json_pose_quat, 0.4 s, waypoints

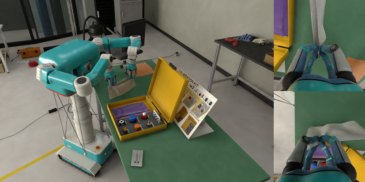R 343 36 146, 5 11 -99, 94 33 8, 2, tips 0 -9 123, 9 0 122, 0 7 121, -9 0 122. L 410 185 147, -7 -11 -99, -94 -33 10, 5, tips 0 8 120, 9 0 120, 0 -11 121, -7 0 120. Base. Camera 1133 -1002 952, -41 72 -56, 87 48 -1
{"right": {"position": [0.343, 0.036, 0.146], "rotation": [0.012, -0.577, -0.814, -0.058], "gripper": 0.002, "thumb": [0.000, -0.009, 0.123], "index": [0.009, 0.000, 0.122], "middle": [0.000, 0.007, 0.121], "ring": [-0.009, 0.000, 0.122]}, "left": {"position": [0.410, 0.185, 0.147], "rotation": [0.063, 0.816, -0.574, 0.004], "gripper": 0.005, "thumb": [0.000, 0.008, 0.120], "index": [0.009, 0.000, 0.120], "middle": [0.000, -0.011, 0.121], "ring": [-0.007, 0.000, 0.120]}, "base": [0.000, 0.000, 0.000]}

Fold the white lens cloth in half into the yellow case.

{"right": {"position": [0.360, 0.018, 0.142], "rotation": [0.005, -0.649, -0.759, -0.056], "gripper": 0.000, "thumb": [0.000, 0.007, 0.112], "index": [-0.014, 0.000, 0.107], "middle": [0.000, -0.014, 0.107], "ring": [0.013, 0.000, 0.107]}, "left": {"position": [0.453, 0.152, 0.143], "rotation": [0.058, 0.759, -0.648, -0.001], "gripper": 0.000, "thumb": [0.000, -0.002, 0.114], "index": [-0.009, 0.000, 0.109], "middle": [0.000, 0.008, 0.110], "ring": [0.009, 0.000, 0.109]}}
